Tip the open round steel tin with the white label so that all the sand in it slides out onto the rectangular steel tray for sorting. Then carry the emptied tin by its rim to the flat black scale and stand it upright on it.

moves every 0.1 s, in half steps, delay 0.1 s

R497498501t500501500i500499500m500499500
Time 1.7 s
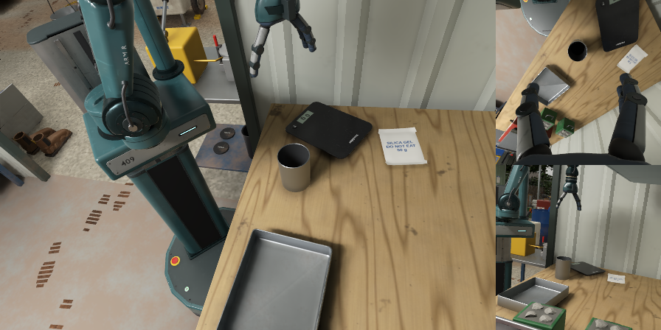C549 R501581379500600500587500549106t500437622i510562623m490562623e445525365

R496506500498502499500t500509500i500491500m500491500
R493520500495502497500t500512500i500488500m500488500
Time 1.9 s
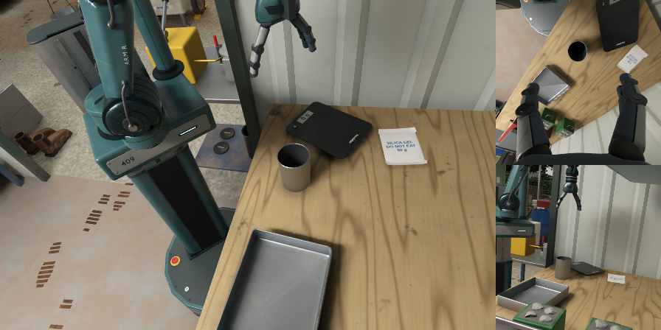C549 R501581379500600500587500548106t500439623i510560624m490560624e445525365

R488540500489504495500t500511500i500489500m500489500
R484562499483508494500t500508499i500490499m500490499
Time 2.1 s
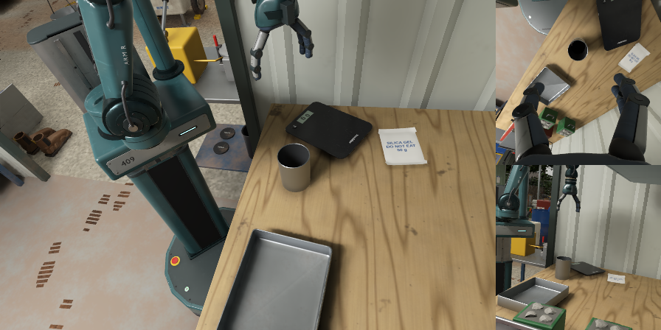C549 R500585379501600496588501547089t500448623i510551624m490551624e444525365

R480580502479512492500t500507499i500490499m500490499
R479590504476514490500t500506500i500489500m500489500
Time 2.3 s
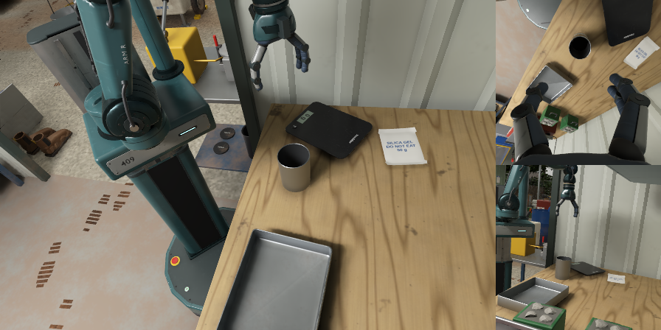C549 R499594379504599487590502543079t500452622i510545623m490545623e443525366

R480596502473514490500t500506500i500488500m500488500
R478596501473514490500t500507500i500488500m500488500
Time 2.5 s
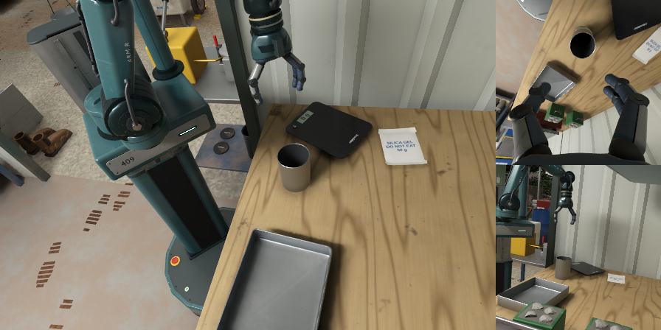C549 R497605379506597477592503538070t500455622i510539623m490539623e446526369

R477594502474514489500t500508500i500488500m500488500
R478594501472514488500t500508500i500488500m500488500
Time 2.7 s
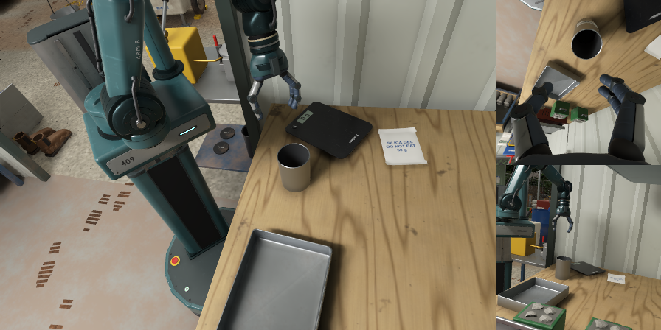C549 R495616379508594467594503533058t500459622i510532623m490532623e450528374

R481590500471516489500t500508500i500489500m500489500
R484584499471516489500t500508500i500495500m500495500
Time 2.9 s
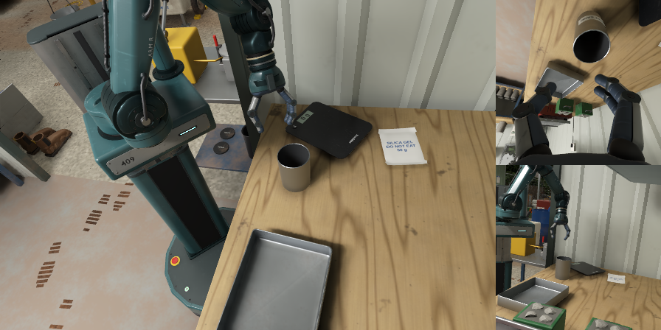C549 R493626379509589456596503527047t500464622i510526623m490526623e456533381

R488572497474514489500t500511500i500495500m500495500
R493556496479512489500t500512500
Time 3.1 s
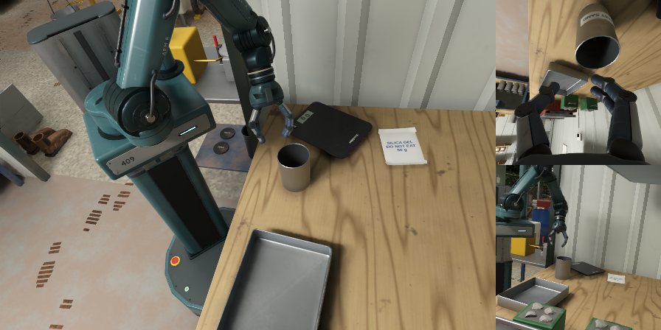C549 R492634378510583446598502522040t500469622i510523623m490523623e461539388

R495538497484510492500t500503499i500496499m500496499
R495522497489506495500t500511497i500489497m500489497
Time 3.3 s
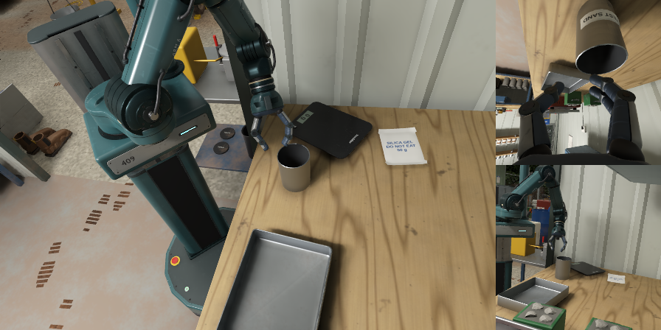C549 R492639378510579440598501518031t500475622i510521623m490521623e464543393

R498510496495504497500t500503500i500498500m500498500
R498504499t500511498i500494499m500494499
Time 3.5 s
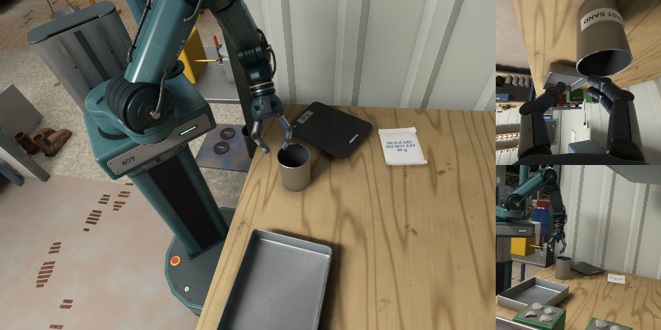C549 R492640377510578438599500516022t500479621i510516622m490516622e465545395

R498500499t500499501i500505501m500505501
hold
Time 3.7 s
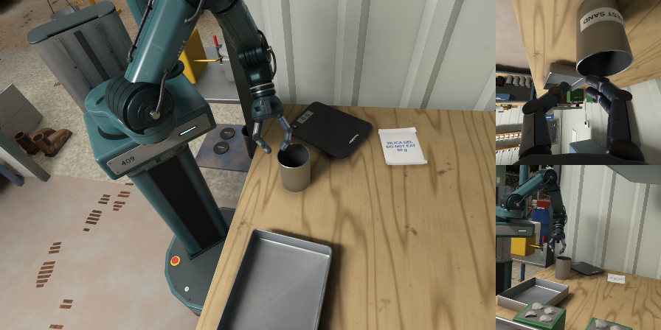C549 R492640377510578438599500516019t500482621i510516622m490516622e465545395

Ri500505501m500505501
hold
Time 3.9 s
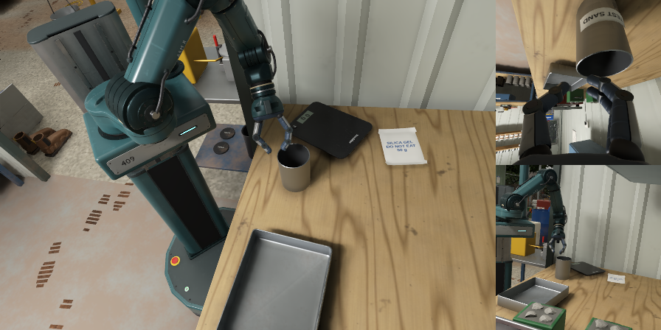C549 R492640377510578438599500516026t500479622i510520623m490520623e465545395

hold
R496498500
hold
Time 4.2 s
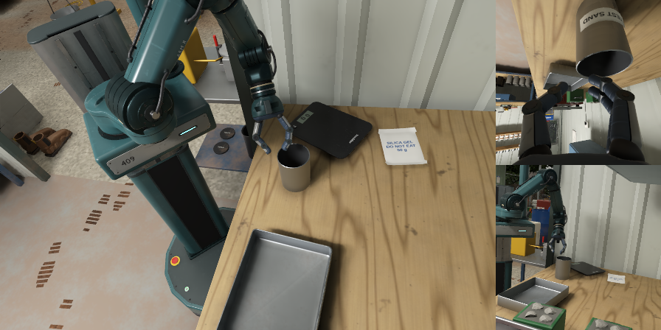C549 R492640377510578438599500516027t500479622i510520623m490520623e465545395

hold
R498500499i500499500m500499500
R499508494t500502500i500498500m500498500
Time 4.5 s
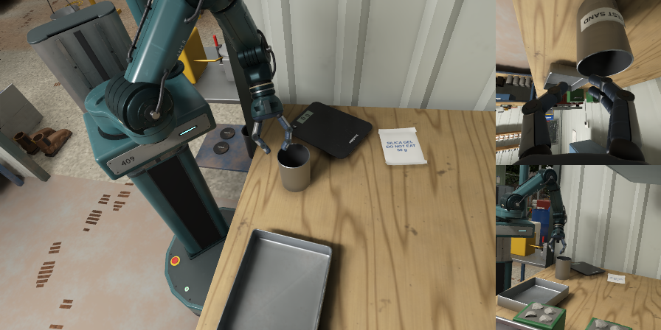C549 R491640377510578438599500516027t500479622i510520623m490520623e465545395

R499518490t500506499i500495499m500495499
R500530488t500502500i500498500m500498500
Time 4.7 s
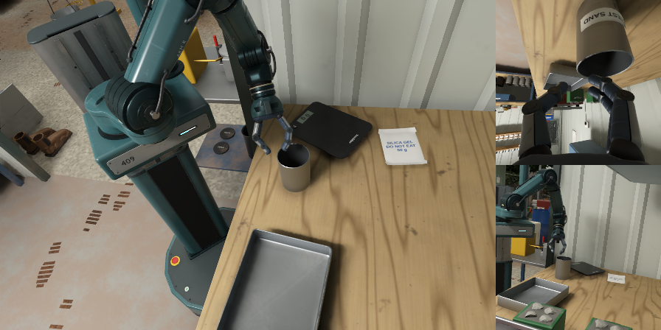C549 R492642377510578438599500516026t500479622i510519623m490519623e466546395

R500540488t500507498i500494499m500494499
R498540492t500501500i500499500m500499500
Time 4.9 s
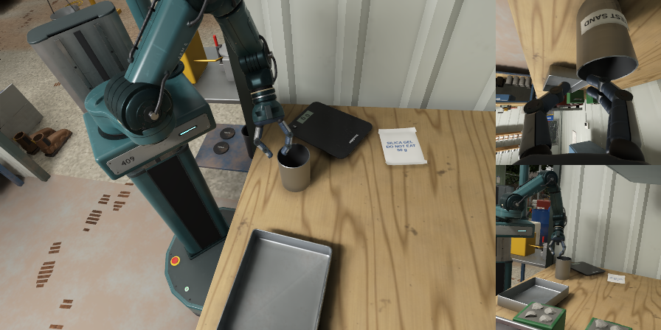C549 R492645376510578438599500516021t500482621i510517623m490517623e468550395

R498534496500498500500t500498501i500501501m500501501
R497524498t500498502i500501501m500501501
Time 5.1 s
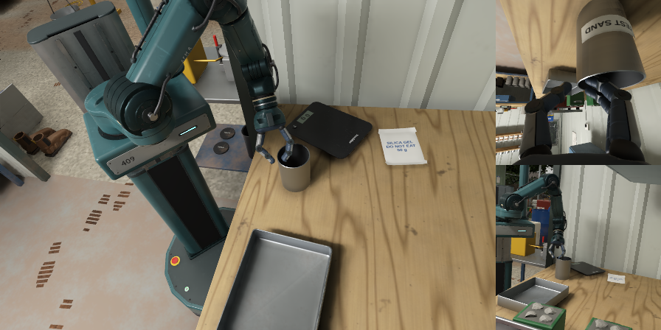C549 R492650375510578438599500516017t500484621i510515622m490515622e470553396

R497512498t500499501
R498504499
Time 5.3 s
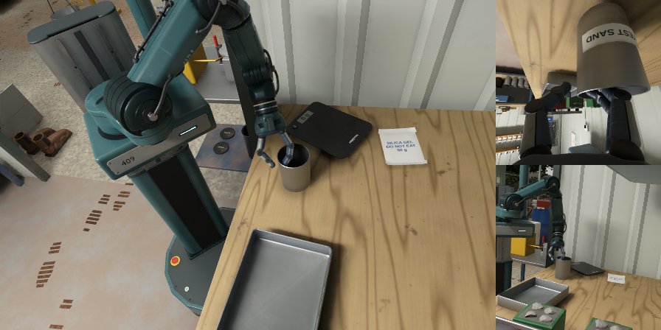C549 R492652375510578438599500517020t500482622i510517623m490517623e470554397

hold
R497500501
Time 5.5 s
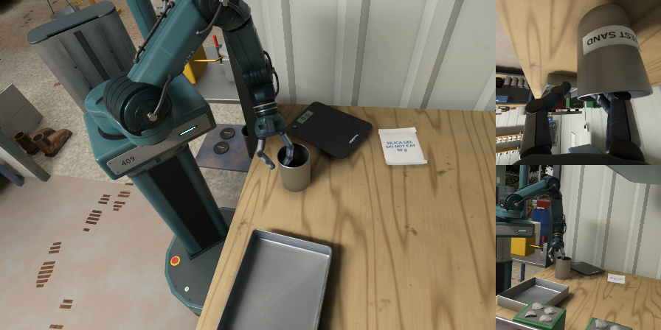C549 R492653375510578438599500517020t500482622i510516623m490516623e470554397

Rt500505500i500495500m500495500
hold
Rt500505500i500494500m500494500
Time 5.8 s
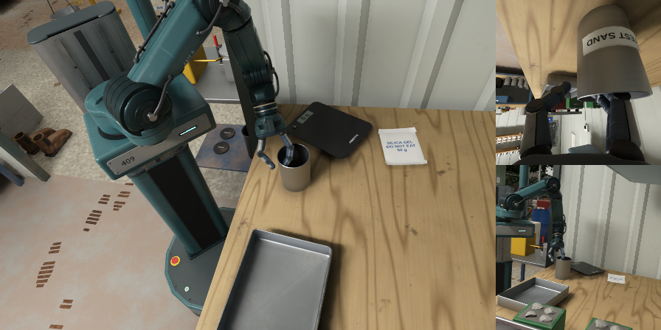C549 R492653375511578438599500517016t500484622i510515623m490515623e470554397

Rt500505500i500494500m500494500
Rt500505500i500494500m500494500
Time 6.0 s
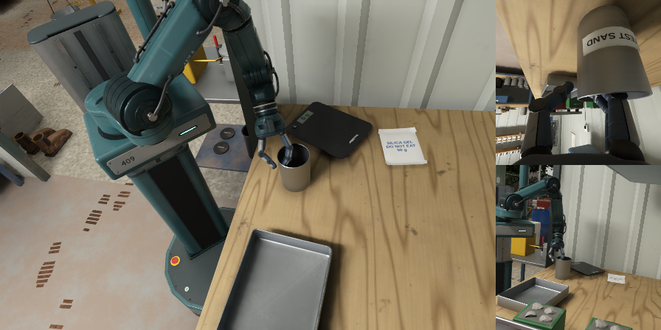C549 R492653375511578438599500517010t500487622i510511623m490512624e470554397

Rt500505500i500494500m500499500
Rt500505500i500494500
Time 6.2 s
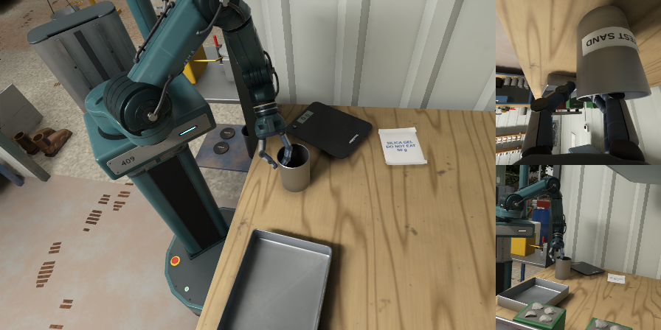C549 R492653375511578438599500517004t500490622i510508624m490509624e470554397

Rt500504498i500496498m500495498
Rt500513493i500490494m500486494
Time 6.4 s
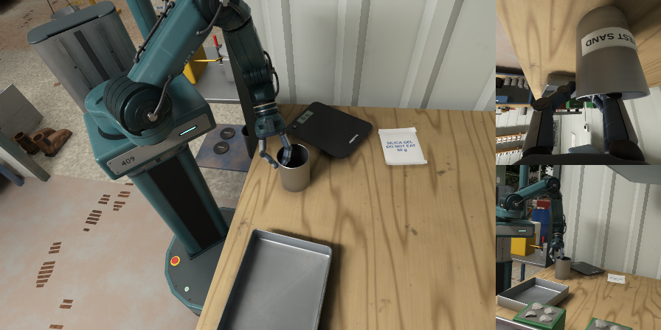C549 R492653375511578438599500517002t500492623i510507624m490510624e470554397

Rt500521487i500482490m500480491
Rt500523485i500481489m500480490
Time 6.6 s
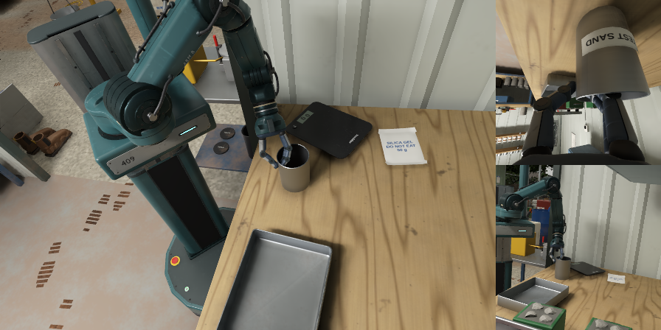C549 R492653375511578438599500517000t500493622i510506623m490507623e470554397

hold
Rm500482491
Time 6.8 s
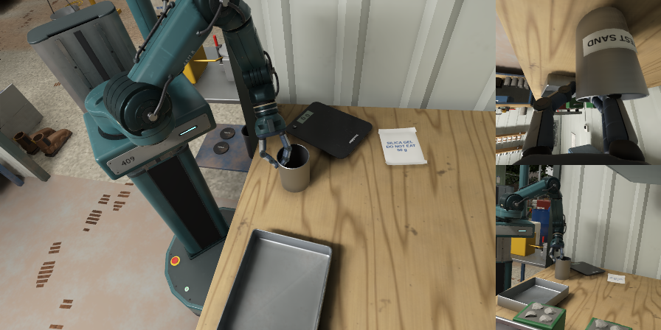C549 R492653375511578438599500517000t500493621i510505623m490506623e470554397

hold
hold
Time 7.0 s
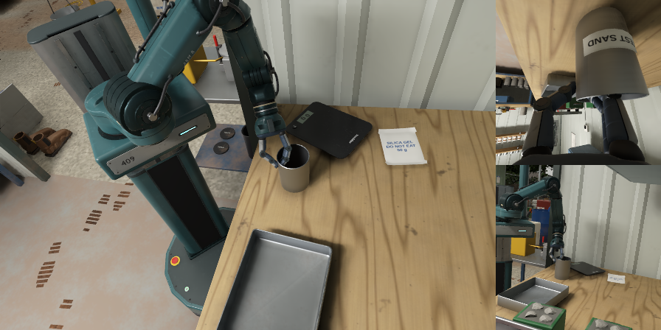C549 R492653375511578438599500517000t500493621i510505623m490506623e470554397

R498488499
R498474496502502501500
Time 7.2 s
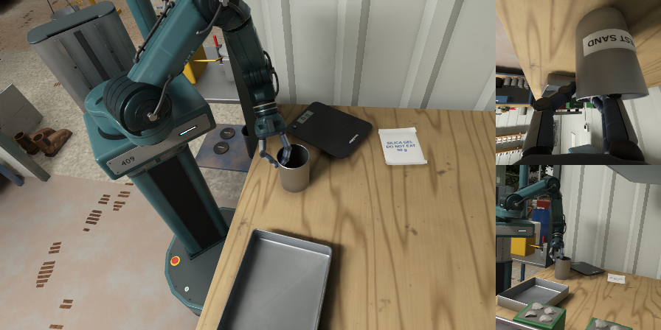C549 R492652375511578438599500517000t500493621i510505623m490507623e470554397

R498454485506506501500
R498436473513514501500
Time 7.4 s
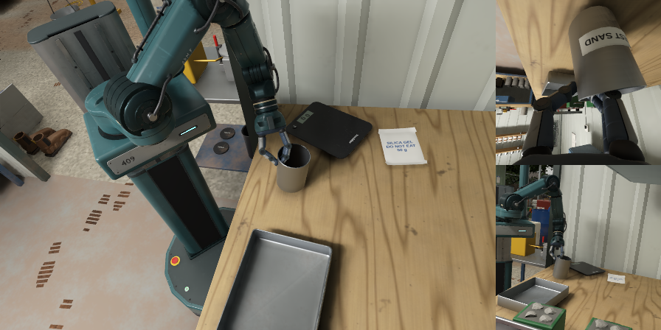C549 R492647374509579439599500515000t500494621i510505623m490507623e468549393

R496440460525524501500t500521487m500480490
R497454451534532502500
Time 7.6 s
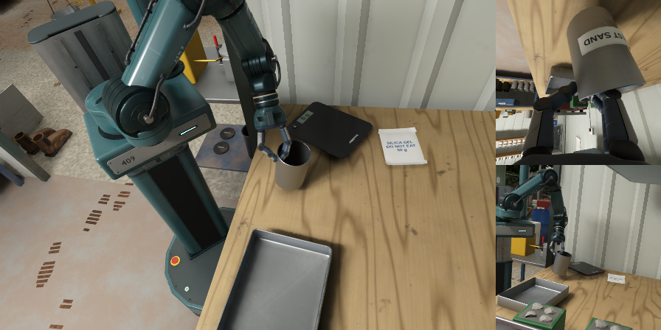C549 R492641370503584446600500506000t500494621i510505623m490507623e466542385

R498470450538534500500
R499482452540534496500
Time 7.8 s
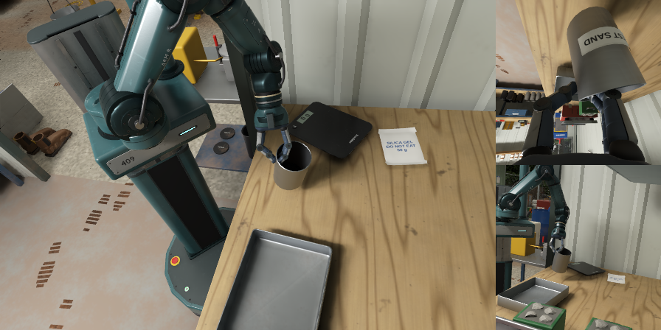C549 R491637364497591459600500493000t500494621i510505623m490507623e463538375

R497488451541534495500
R497490449540534492500
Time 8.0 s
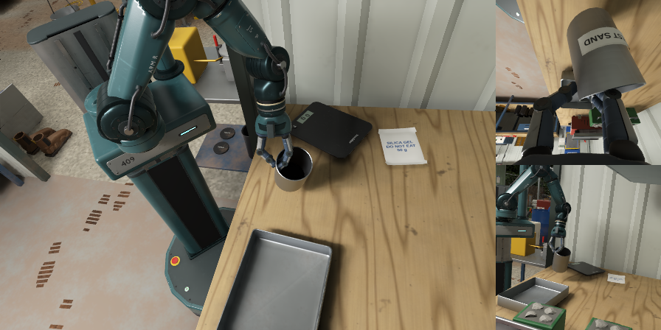C549 R491636359495597475598500480000t500494621i510505623m490507623e460535366

R495494443540532489500
R495498440539532486500
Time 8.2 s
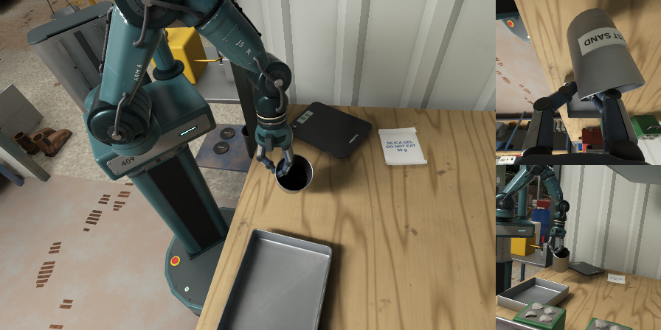C549 R491636353496599490595500468000t500494621i510505623m490507623e457534357

R493502435538532484500
R493506432540530480500
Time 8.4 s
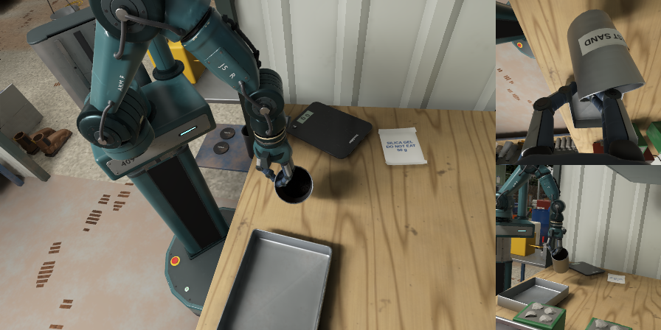C549 R491636346502600505590501456000t500494621i510505623m490507623e453535349

R492510429540528478500
R492512425536528475500
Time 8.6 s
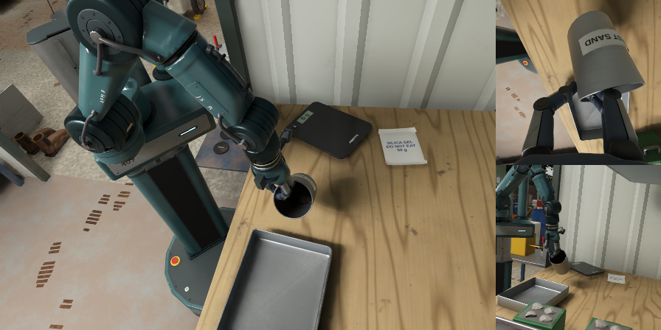C549 R490638338511598519584501446000t500494621i510506623m490507623e450537340

R494514421536528473500
R493518420537526471500
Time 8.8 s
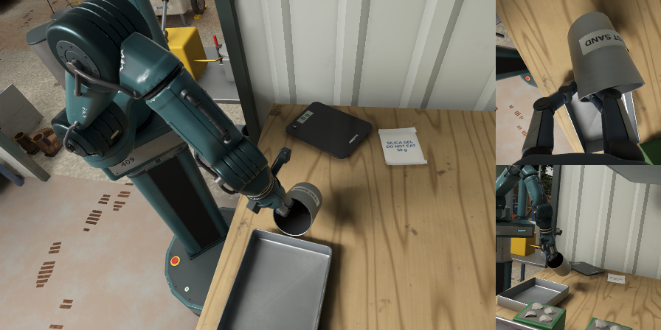C549 R490639330523593530578501438000t500494621i510506623m490507623e445541331

R492520422533524469500
R493518428528522470500
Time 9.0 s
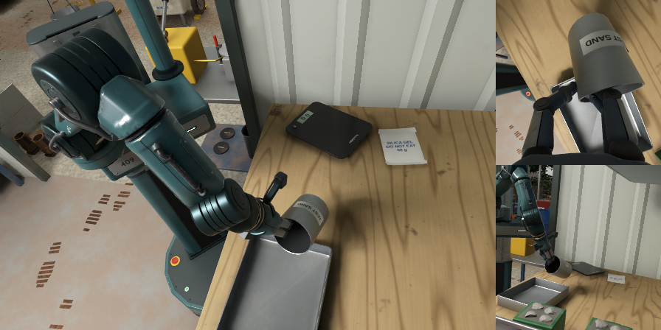C549 R489642321536585539572501431000t500494621i510506623m490507623e441548321

R495512447519516477500
R497508467511508486500
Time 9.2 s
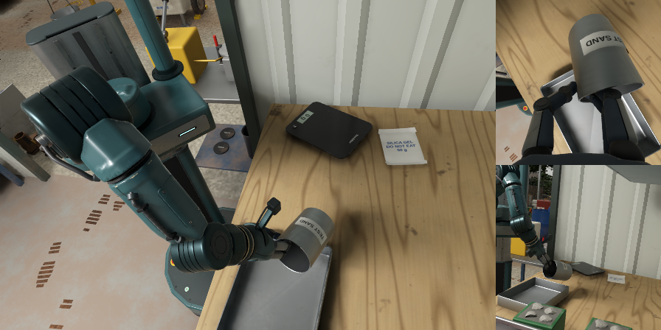C549 R489643315546578542567500426000t500494621i510506623m490506623e438553315

R498504487506504494500
R498500499502502497500
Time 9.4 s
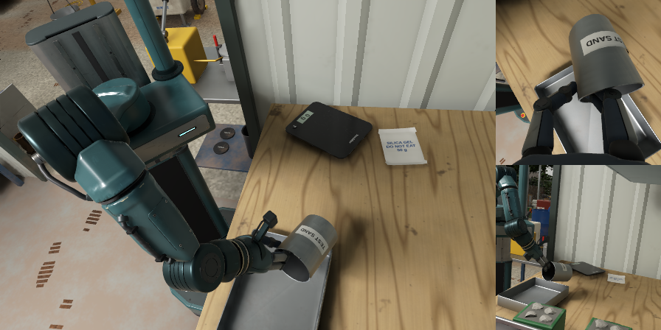C549 R489644313549576543566501425000t500494621i510506623m490506623e438555313

Ri500480488m500481489
hold
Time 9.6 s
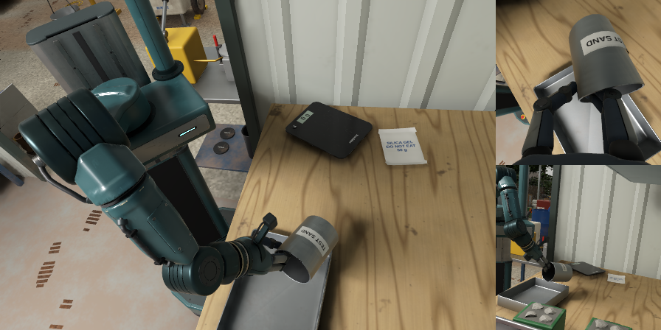C549 R489644313549575543566500425000t500494621i510506623m490506623e437555313

hold
hold
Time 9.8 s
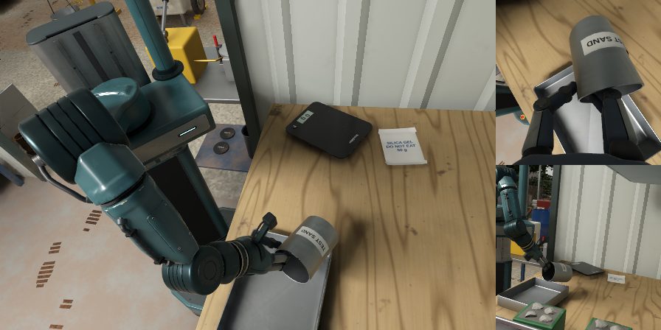C549 R489644313549575543566500425000t500494621i510506623m490506623e437555313

hold
hold
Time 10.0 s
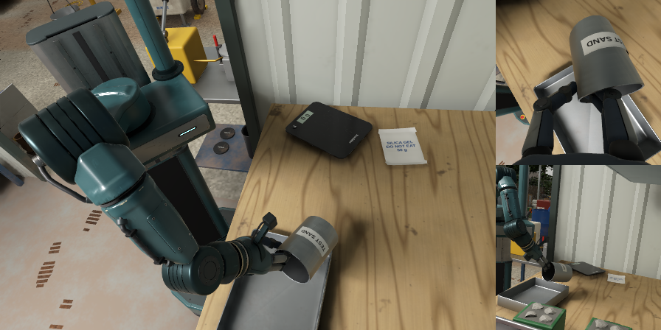C549 R489644313549575543566500425000t500494621i510506623m490506623e437555313

R496498502
hold
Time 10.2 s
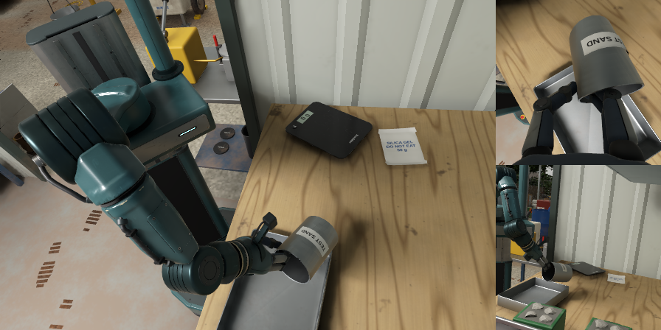C549 R489644313549575543566500425000t500494621i510506623m490506623e437555313

hold
hold
R498502499503502495500
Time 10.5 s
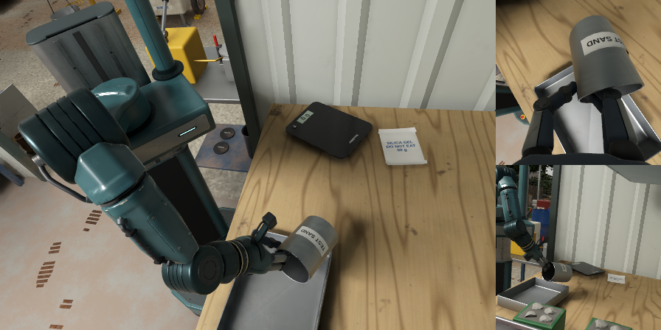C549 R489644313549575543566500425000t500494621i510506623m490506623e437555313

R497506498508504491500
R493510496513508487500
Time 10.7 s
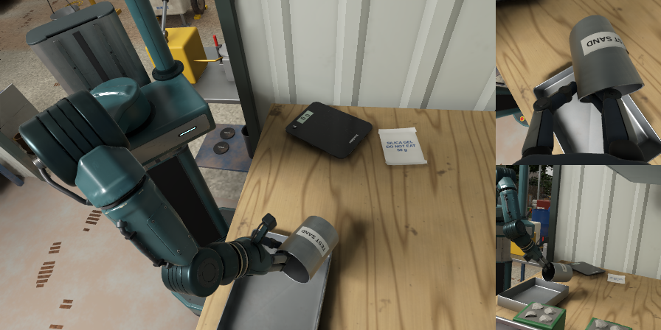C549 R489645313552573544565500424000t500494621i510506623m490506623e437557312

R493514496517510480500e481542477
R491516495519512474500e476552474
